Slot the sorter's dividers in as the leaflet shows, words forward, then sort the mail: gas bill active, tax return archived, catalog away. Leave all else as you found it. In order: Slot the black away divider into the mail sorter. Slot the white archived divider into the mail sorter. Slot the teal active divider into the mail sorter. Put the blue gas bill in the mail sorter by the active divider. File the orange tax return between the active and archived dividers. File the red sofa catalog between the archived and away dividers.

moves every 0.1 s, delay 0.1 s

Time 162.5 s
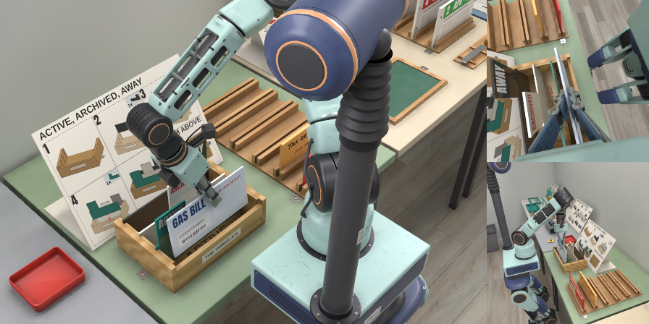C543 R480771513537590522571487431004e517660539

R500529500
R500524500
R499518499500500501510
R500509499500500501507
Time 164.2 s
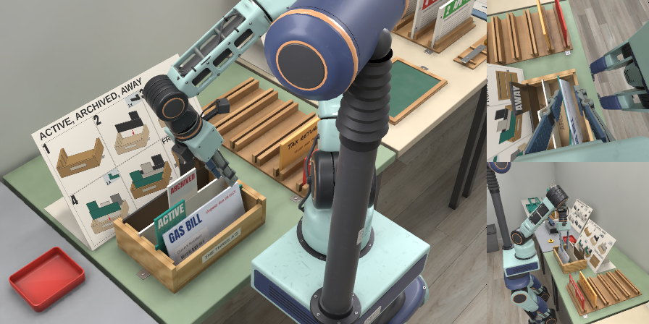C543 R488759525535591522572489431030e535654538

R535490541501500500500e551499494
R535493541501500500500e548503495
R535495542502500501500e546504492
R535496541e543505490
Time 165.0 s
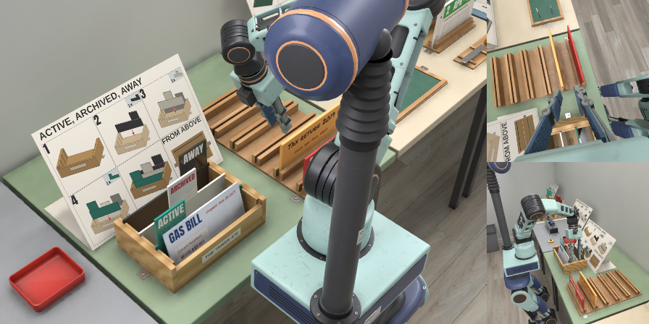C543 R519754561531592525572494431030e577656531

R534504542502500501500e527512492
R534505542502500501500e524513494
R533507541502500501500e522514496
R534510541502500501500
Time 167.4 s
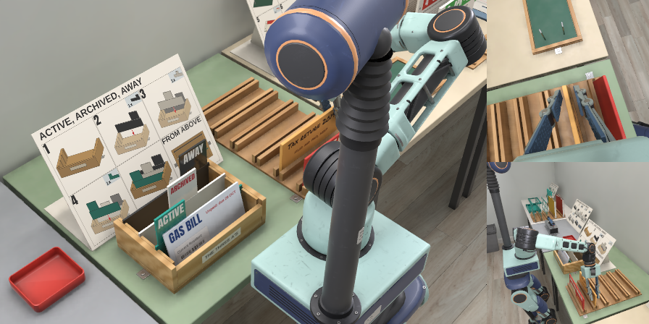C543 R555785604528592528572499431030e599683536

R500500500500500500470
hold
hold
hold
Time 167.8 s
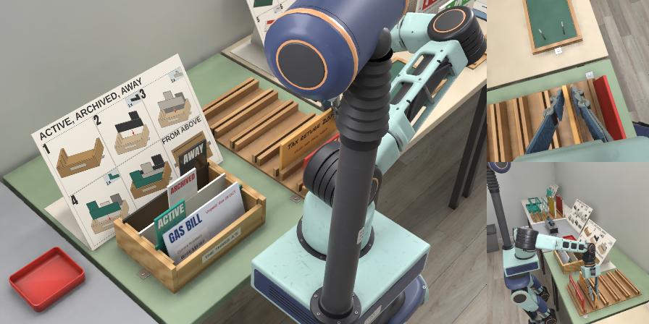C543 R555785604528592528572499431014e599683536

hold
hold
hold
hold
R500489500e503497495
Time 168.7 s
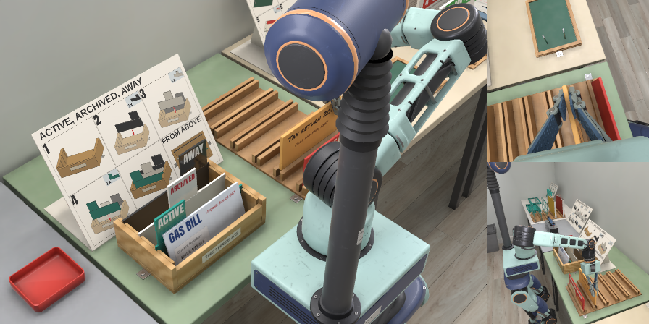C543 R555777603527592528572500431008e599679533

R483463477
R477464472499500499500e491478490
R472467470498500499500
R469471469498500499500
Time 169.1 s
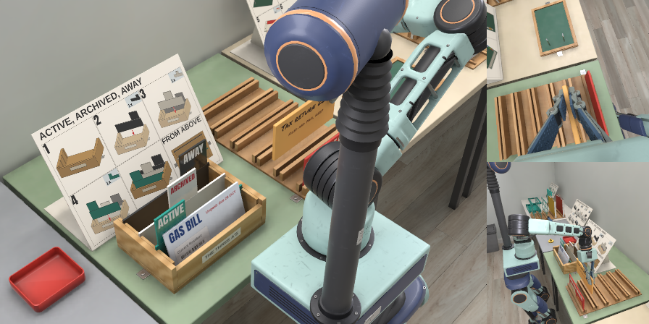C543 R548762595528592529572500431008e597669527

R467473470498500499500
R465473470497501498500e478483502
R463475470e476485505
R462478471498500499500e474485505
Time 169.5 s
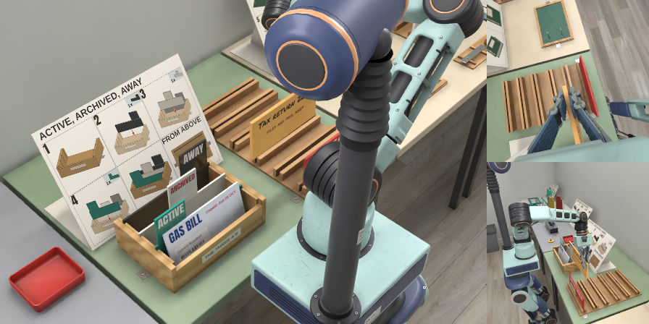C543 R534749581530592527572497431008e589660525

R462479470498500499500e472485505
R461482469497500499500e469486505
R460484468497500498500e466487506
R459488468e464489507
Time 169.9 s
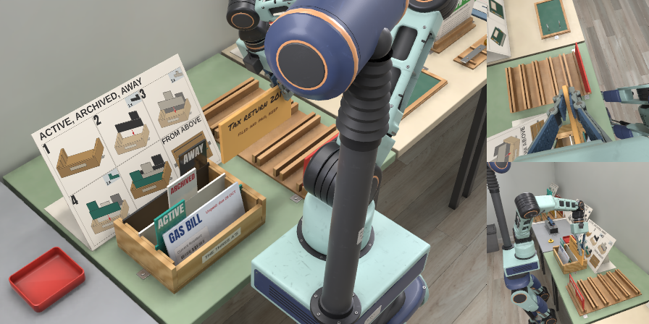C543 R518740568531592525572494431008e577653527

R459492468498500499500e462491506
R459499467498500499500e460493507
R460506467498500499500e459496508
R464516468498500500500e460500510
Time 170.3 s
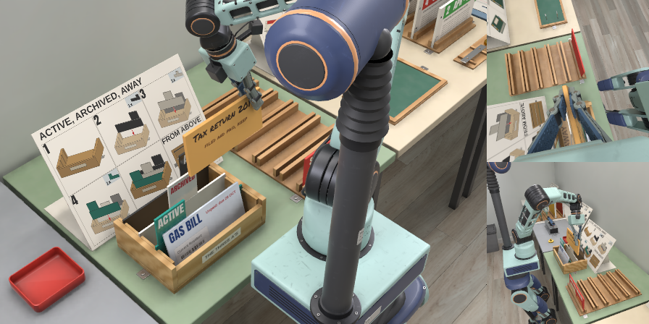C543 R500736554534591523572490431008e560648530

R469526470e462505512
R477534474
R484538480498500501500
R491535488
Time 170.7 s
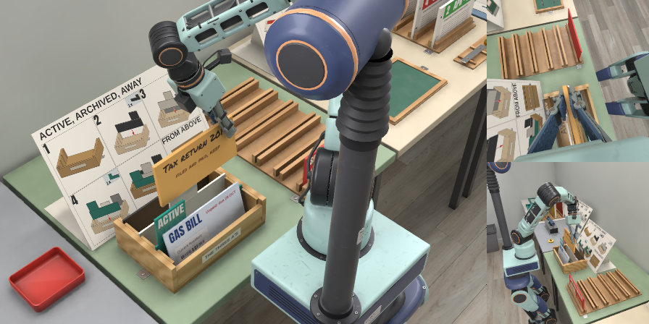C543 R486747541536591522572488431008e542650534

R496530494
R499522497
R499514499
R500507499500500500500
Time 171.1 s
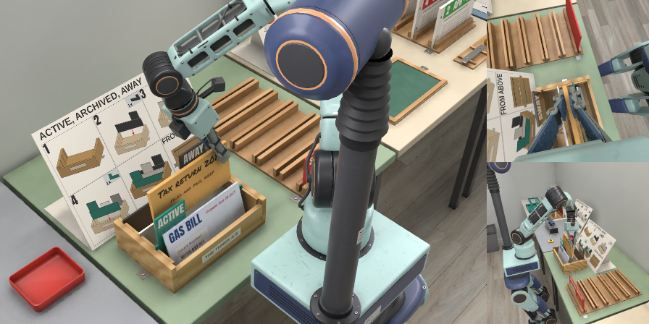C543 R484760537536591520572487431008e535655539

hold
hold
hold
R500510500499500500500
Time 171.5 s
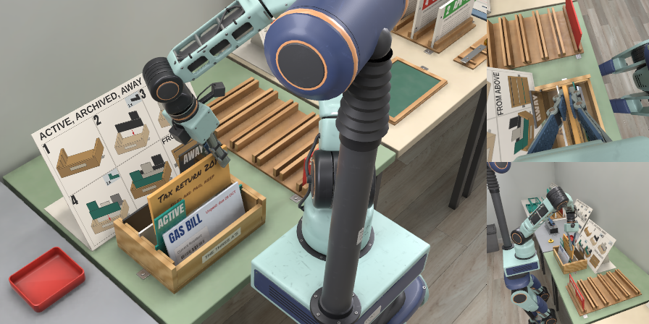C543 R484762537536591521572487431008e534655540

R500520500
R501527500499500500500
R501528500
R500529500499500501500
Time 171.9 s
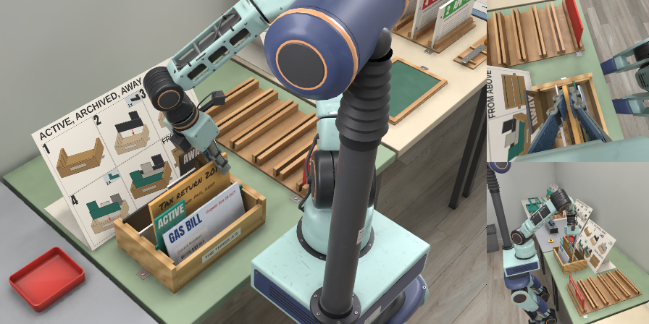C543 R484770537536591520571486431008e531659543

R500528500
R500524500
R500518500500500500510
R499509499500500501508
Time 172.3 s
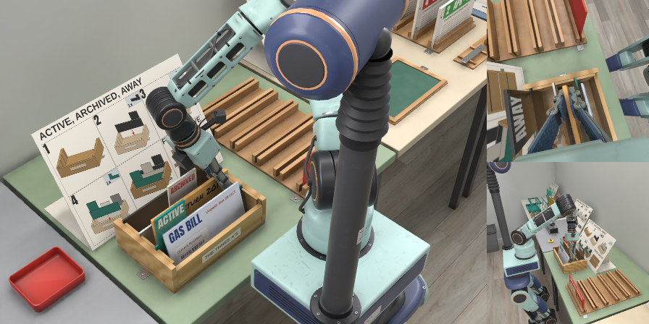C543 R484782537536591519571486431008e526666548

R500502500500500501500
hold
R500500500
hold
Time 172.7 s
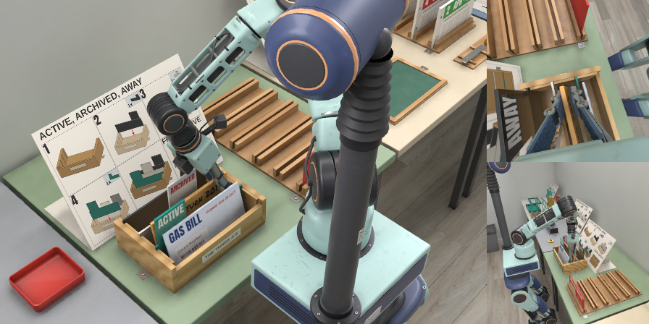C543 R484784537536591519571486431016e525668549

hold
hold
R499488501
R498475502
R499464503
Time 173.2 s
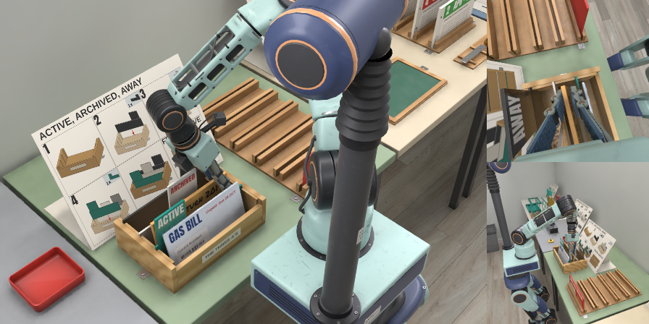C543 R484780537536591519571487431016e526667548

R502459505500500500514
R515460509
R530465514501500500500
R541474518502500501500
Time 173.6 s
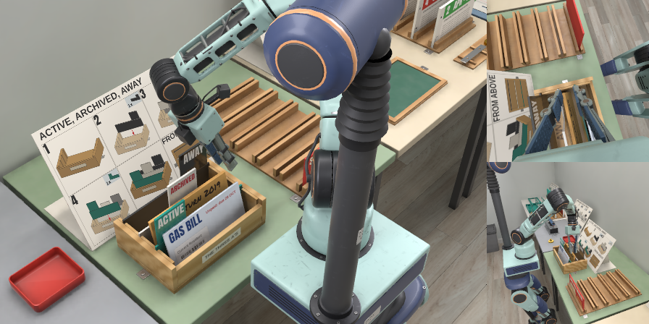C543 R488763540535592519572487431030e536657542

R546484520502500501500e553486479
R548491521502500501500e554492479
R548494522502500502500e552495477
R549498522502501502500e551499476
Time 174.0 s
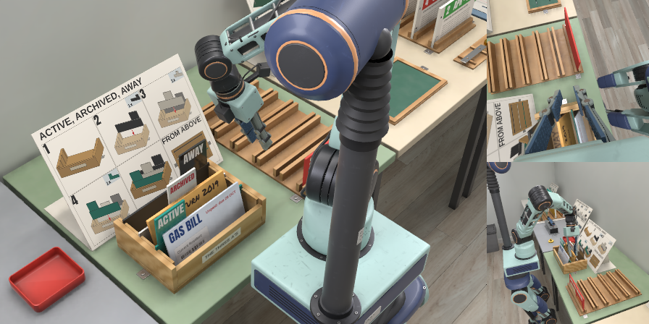C543 R508757549532592522572492431030e559650531

R549501522503501502500e549504476
R549505522503500502500e546508476
R548509521502500501500e542510478
R543515519502500501500e534512483
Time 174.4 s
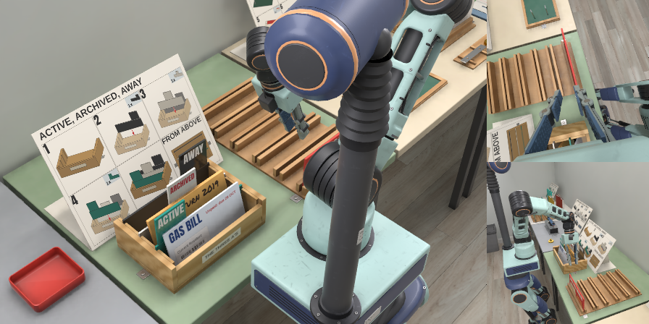C543 R529758559528593525572497431030e582651521

R537521517502500501500e526512490
R526525511e515511500
R514526506501500500500e506511508
R505521503
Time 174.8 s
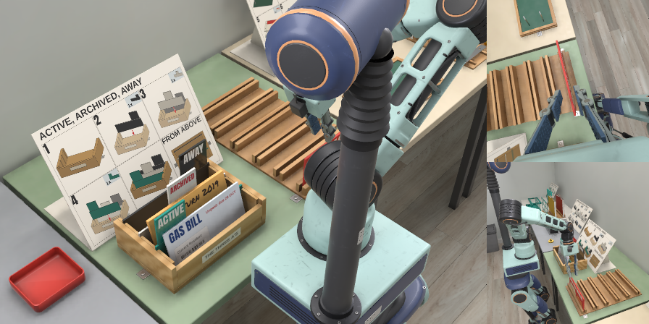C543 R543767565526593527572500431030e594657516

R501514501
R500507500
hold
hold
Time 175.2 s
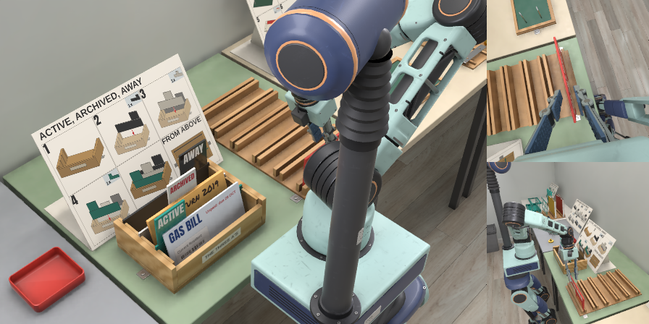C543 R544773565526593527572500431030e594660520

R500508501
R500516502
R500521501
R501521500
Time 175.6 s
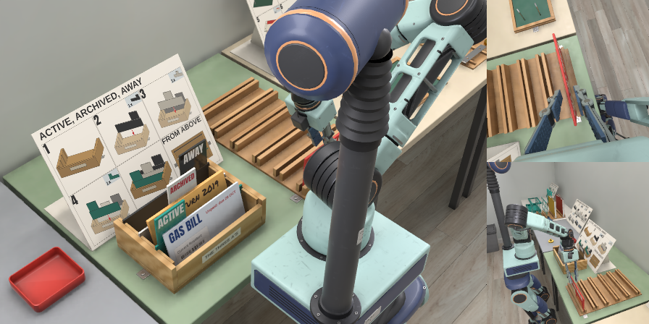C543 R544777566526593527572500431030e594662522

R501518500
R500514500
R499508500
hold
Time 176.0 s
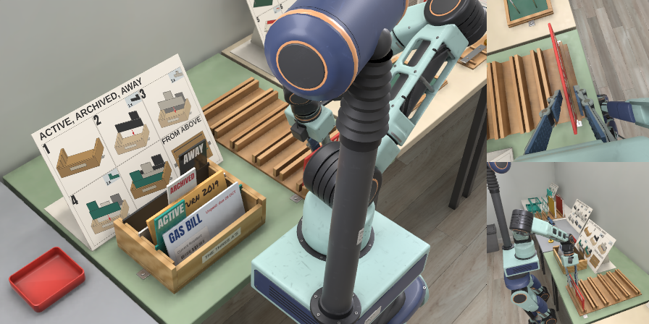C543 R544785566526593527572500431030e593666528

hold
R501500500500500500470
R500500500
hold
hold
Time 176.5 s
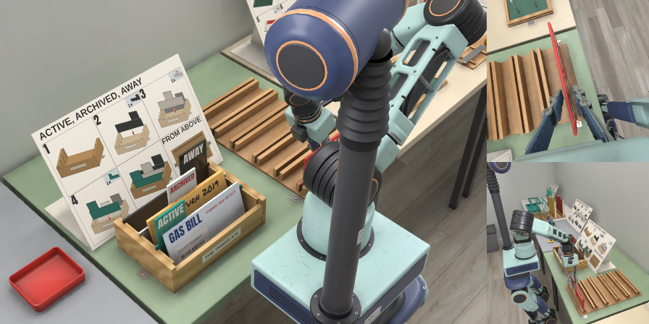C543 R544785566526593527572500431019e593667529

hold
hold
hold
hold
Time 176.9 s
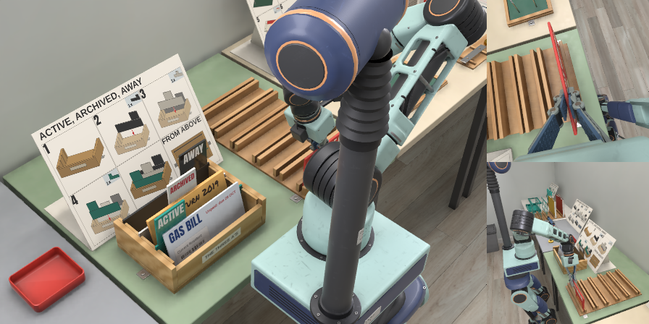C543 R544785566526593527572500431005e593667529

R500490500
R500479500
R499472499e502484480
R496469498e500484481
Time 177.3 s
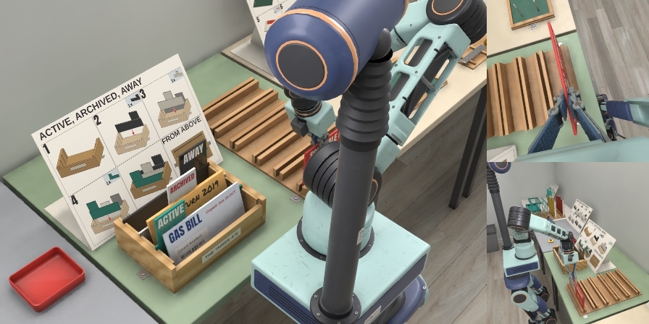C543 R544779566526593527572500431005e593664525

R485466495e492482486
R473465491e483481494
R465468488500500499500e477483502
R461470488499500499500e473486506
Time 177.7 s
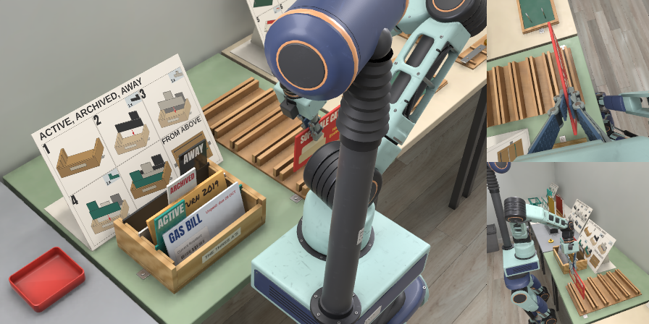C543 R536764563526592527572500431005e590656519

R458472487e470488508
R457473487499500499500e468488509
R457475487499500499500e466489509
R457476486499500499500e465490509
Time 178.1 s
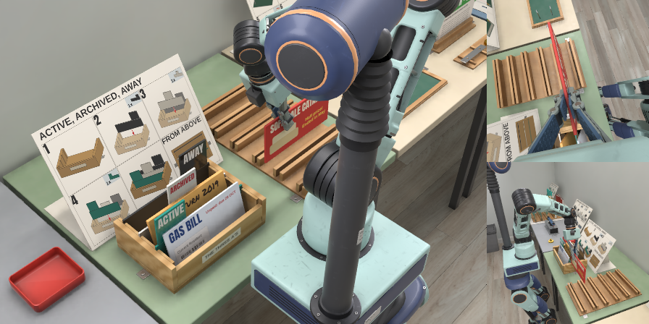C543 R518751557528592526572497431005e578650522

R456477485499500499500
R456478485498500499500
R456481484
R455482483499499499500e461497506
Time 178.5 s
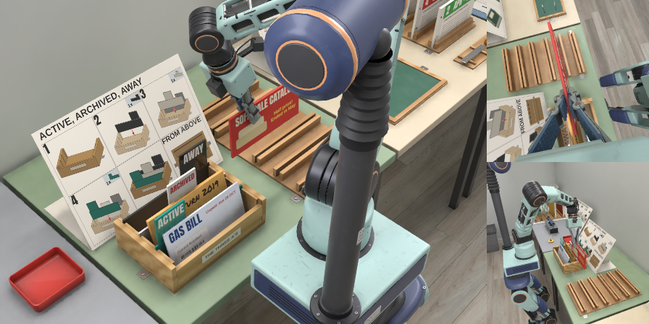C543 R499742551530592524572494431005e561645525

R454484481499499499500e459500507
R454487480499500499500e457502507
R454492479499500499500
R455497478
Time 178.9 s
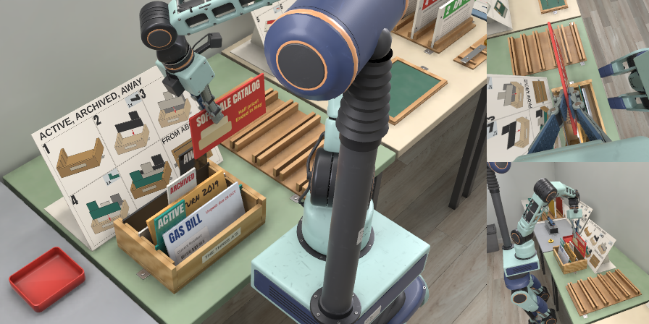C543 R478735542533592522572491431005e542645528

R457504476499500500500
R459512474499500500500
R464522474499499500500
R470529475
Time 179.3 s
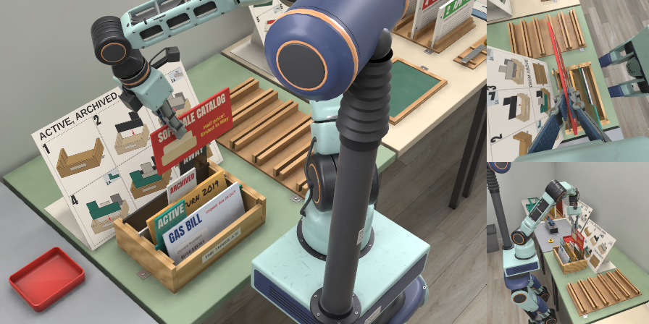C543 R460739532534592521572489431005e522650531

R478535478
R484537482499500500500
R492534488499500500500
R496529493
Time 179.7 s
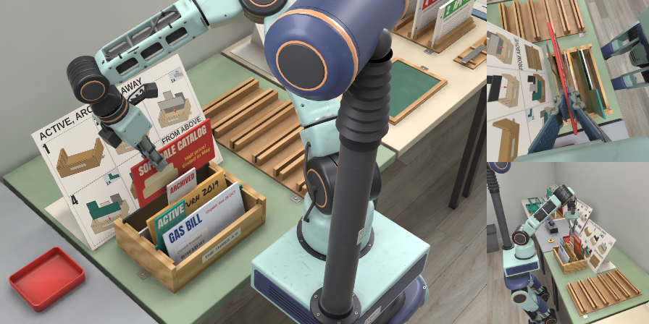C543 R451754522535592520572488431005e506659533

R499520496
R500513498
R500506500
hold
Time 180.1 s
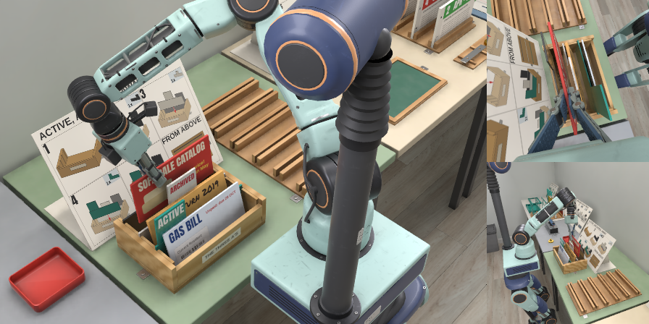C543 R450762521534592520572488432005e502663535

R500500500
hold
R500501500
R500509501
R500519502
R500525502
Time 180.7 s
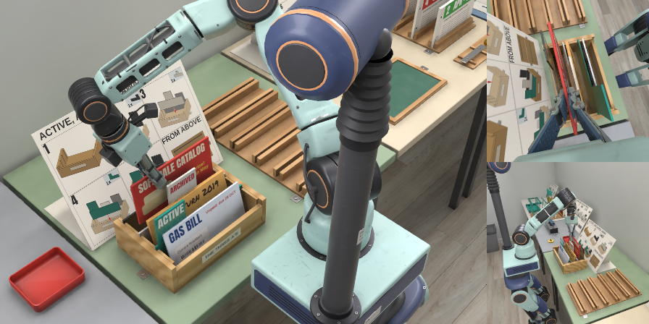C543 R450764521534592520572488432005e501664536

R500527502e492519510
R501528501500501500500e493525515
R501527501
R500523500
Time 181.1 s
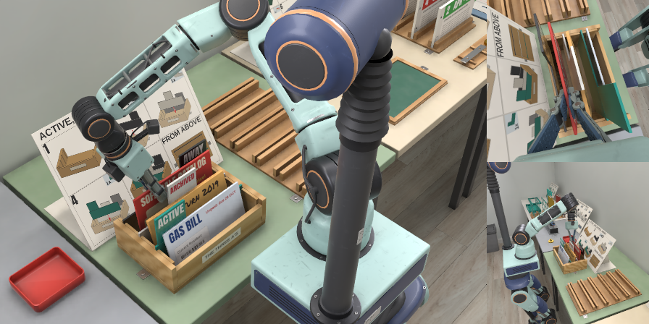C543 R450776522535592520572488431005e498673540

R500517499500500500510
R500509500500500500507
hold
hold
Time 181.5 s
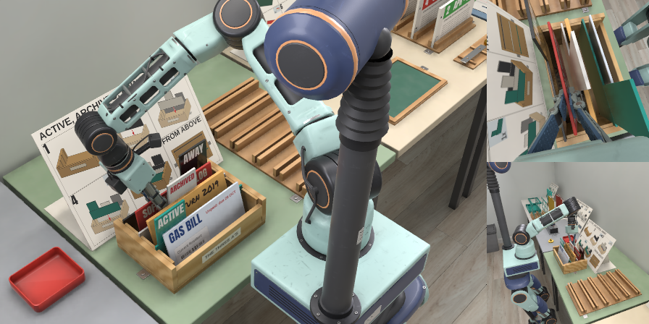C543 R450784522535592520571488431012e495677542

hold
hold
R499489501
R498477501
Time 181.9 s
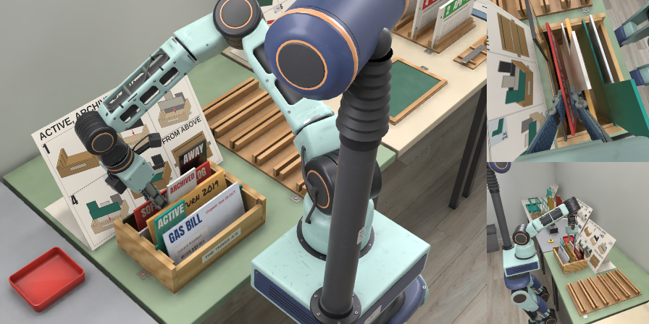C543 R450783522535592520571488431013e496677542

R497467502
R499462502500500500500
R503461502502500501500
R508460500504500501527
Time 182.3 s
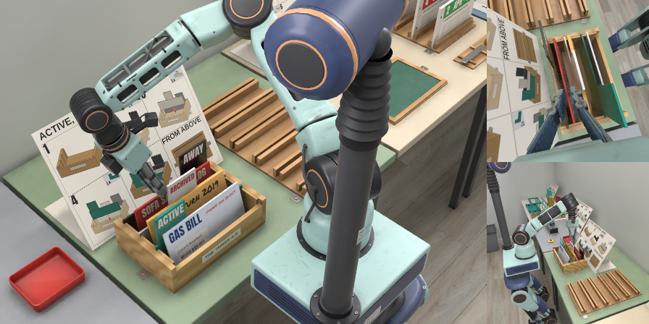C543 R450768523534592520572489431013e500671540

R514462498505500502500
R519465498506499502500
R522469499505500502500
R520474498504500501500
